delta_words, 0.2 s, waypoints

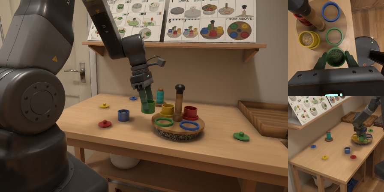R 23 195 623, 26 96 -9, -32 0 -95, 54. Base. Camera 1168, 1 25 97, 100 -3 0

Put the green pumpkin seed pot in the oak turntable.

R right 44 down 1 near 12 tipaway 0 close 10 B500500500
